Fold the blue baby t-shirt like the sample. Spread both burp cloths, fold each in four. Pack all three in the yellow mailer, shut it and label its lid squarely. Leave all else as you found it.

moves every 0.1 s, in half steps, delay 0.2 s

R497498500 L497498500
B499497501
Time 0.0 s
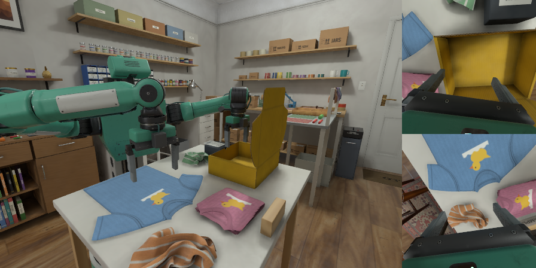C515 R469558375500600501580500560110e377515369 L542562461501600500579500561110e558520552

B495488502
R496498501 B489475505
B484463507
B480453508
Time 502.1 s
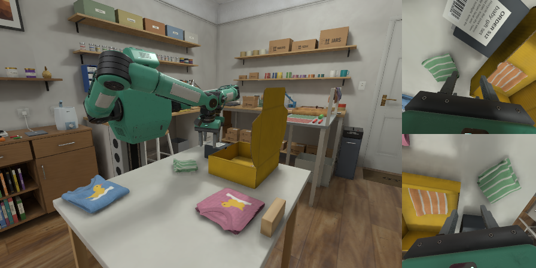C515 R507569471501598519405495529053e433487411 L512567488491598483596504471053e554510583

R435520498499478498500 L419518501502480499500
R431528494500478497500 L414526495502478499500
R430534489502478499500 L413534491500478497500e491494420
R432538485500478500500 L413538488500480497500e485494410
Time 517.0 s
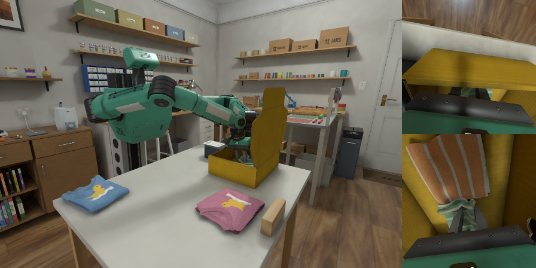C515 R554594481521598508422512562026e464503440 L565592495497597478578488438026e553527599

R490496506504500505500 L490494506504500505500
R494498505503500503500
R496496501 L496496501501500502500
R491490505503500503500 L493490504503500503500
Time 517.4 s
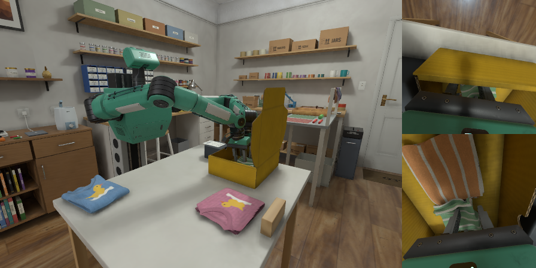C515 R552593482517598511422507562040e464504439 L563591497494598481578493438041e554527599

R485482507505500506500 L488482508505500506500
R482472510507500508500 L482472510507500508500
R484460509505500506505 L482460510507500508504
R487440503503498503500 L485440505504498505500e500476494
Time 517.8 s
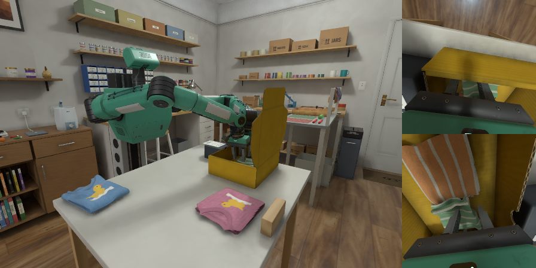C515 R550591484514598513422502562040e464504439 L562589498491598483578497438041e554526599

R490424495500494503505 L489424496501496502505e501466492
R491418489501492502500 L488418492500494500500
R491428489500494500500 L488426492500494500500
R493454492 L492454494
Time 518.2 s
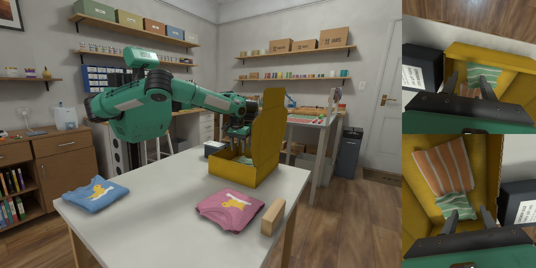C515 R548578484511598515420499560050e461498438 L559576498488598485580500440050e553521599

R496482498500498500500 L495482497500498500500
hold
hold
B500500499
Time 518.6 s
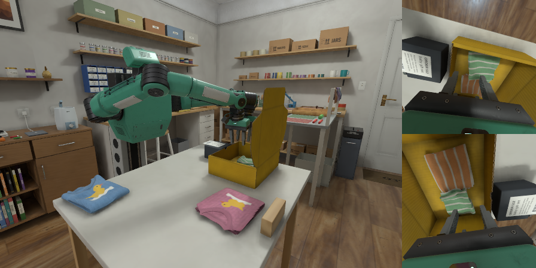C515 R547570482510598516419499558050e459493436 L558568497489598485581500442050e553518598

B500496490
B500490474
B500484457
R493496492 B499480444
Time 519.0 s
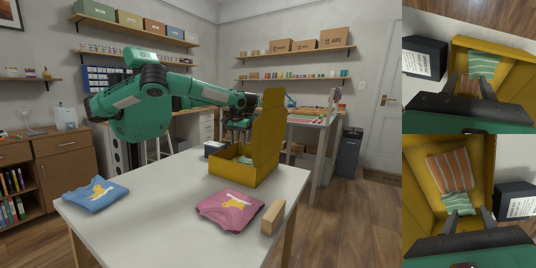C515 R547570481510598515419499559050e458493435 L558568496488598484581500441050e554518596

B499477437
B499477437
B500480446
B500484458
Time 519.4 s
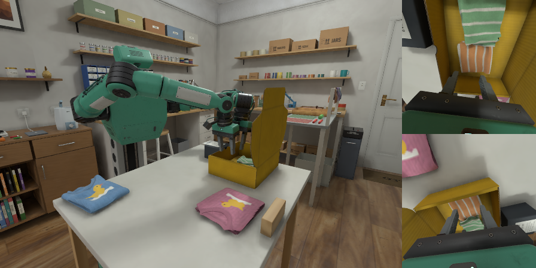C515 R527570449513598514431499572050e435493422 L540568462486598487569500428050e554518566

B500491476
hold
hold
hold
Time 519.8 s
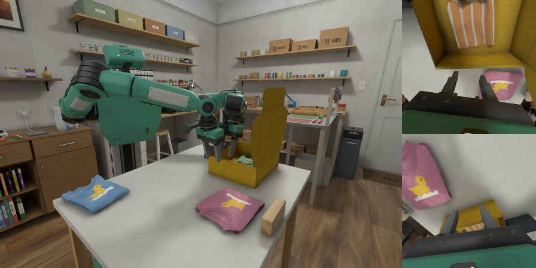C515 R513570432515598513439499579050e416493414 L527568444485598489561500421050e552518543

hold
hold
hold
hold
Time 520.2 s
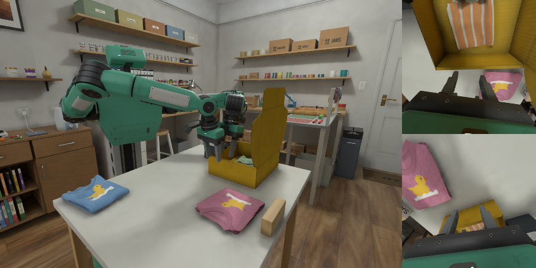C515 R513570433514598512439499579050e415493414 L528568444485598488561500421050e552518542

hold
R475498493498496501500 L475498495502496499503
R449498484498492501503 L451498489503492497504
R430496474498492501500 L432496485503492497500
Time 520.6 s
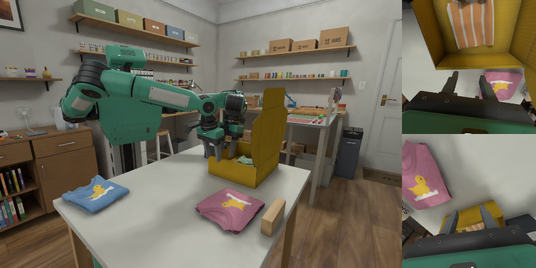C515 R513570433514598512438499579050e415493414 L527568444485598488562500421050e552518542

R423496472497492503500 L425496483503492497500
R415496473497490503500 L419498483502490496500e489490451
R411498471497490503503 L415498481502490496503e488486450
R405496466497492503500 L408498479502490499500e484488442
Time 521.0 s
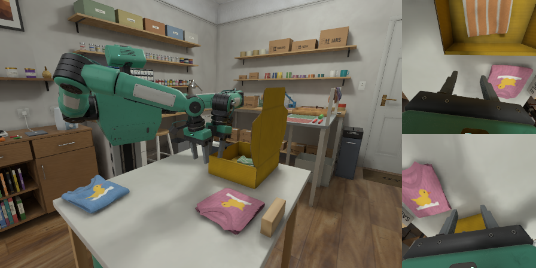C515 R499570428512599511434500575053e405489407 L513568441488599490566501425054e551517536

R402498466498492504500 L404498480503492497500e479488433
R398498464498490504500 L399498479503492497500
R398498464497490503504 L401498477503492497504
R398496464497490503500 L401498477502490499500
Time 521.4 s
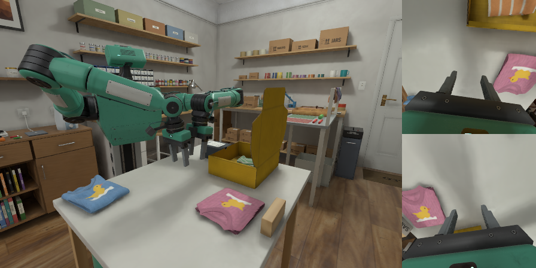C515 R479570421510599510429500570056e389485400 L494568437491599490571500430057e547514524

R400496465498492504500 L402498476502490499500e461486425
R406498465498492504500 L405498476503492497500
R412500465497490503500 L408498477503492497500
R413504464497490503500 L411502477502490499500
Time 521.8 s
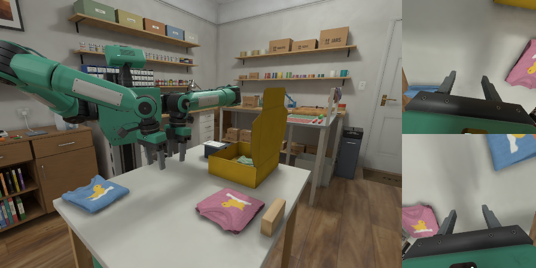C515 R460570414508599509424500566060e369483394 L476568432493599491576500435061e540511508

R413508464498490504500 L412506475502490499500
R413512461498490504500e423512493 L408514474502490499500e441500426
R411520461498490501500e419516496 L404520472500490500500e434502427
R411524461498490501500 L404524472500490500500e433510431
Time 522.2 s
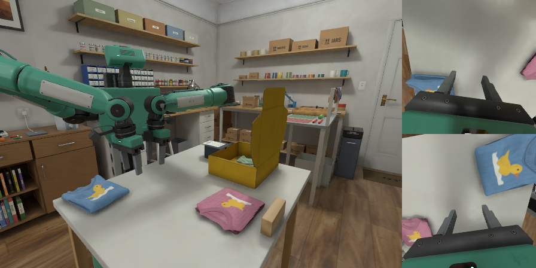C515 R439571405506600508419500559060e351485392 L455569426495600493581500441061e529510492

R413528461498490504500 L407528472502490499500e431516436
R423526463498490504500e427548495 L417528474502490499500e430514441
R431524470498490501500e431554497 L426524479500490500500
R442522476498490501500e449536502 L440518483500490500500
